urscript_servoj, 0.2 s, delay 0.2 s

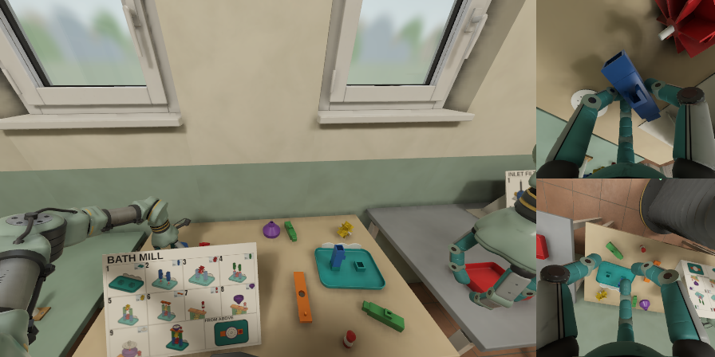R joints 103 60 -69 126 -122 145 104, 347 -287 386, 0 0 -100, 0 100 0, 39, tips 0 -47 147, 15 9 147, -15 9 147. L joints 83 59 -112 71 -104 73 -102, 507 497 54, 1 -1 -100, -3 -100 1, 18, tips 0 38 146, 6 -3 146, -6 -3 145. Torso joints 408. Base. Head 12 30. Camera 115 19 688, 85 17 -50, 20 -98 0
servoj([1.8057, 1.0558, -1.2071, 2.2000, -2.1286, 2.5316, 1.8140]) # right
rq_move(185) # right
set_thumb([0.000, -0.047, 0.147]) # right
set_index([0.015, 0.009, 0.147]) # right
set_middle([-0.015, 0.009, 0.147]) # right
servoj([1.4508, 1.0291, -1.9464, 1.2312, -1.8145, 1.2760, -1.7732]) # left
rq_move(222) # left
set_thumb([0.000, 0.038, 0.146]) # left
set_index([0.006, -0.003, 0.146]) # left
set_middle([-0.006, -0.003, 0.145]) # left
set_torso([0.408])
set_base([0.000, 0.000, 0.0000])
set_head([0.2014, 0.5184])

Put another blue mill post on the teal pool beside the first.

rq_move(186) # right
set_index([0.016, 0.009, 0.148]) # right
set_middle([-0.016, 0.009, 0.148]) # right
servoj([1.6439, 1.1509, -1.9136, 1.4626, -1.8284, 1.4042, -1.8930]) # left
rq_move(216) # left
set_thumb([0.000, 0.016, 0.139]) # left
set_index([-0.017, 0.010, 0.126]) # left
set_middle([0.018, 0.010, 0.127]) # left
set_base([0.000, 0.000, 0.0003])
set_head([0.2031, 0.5184])
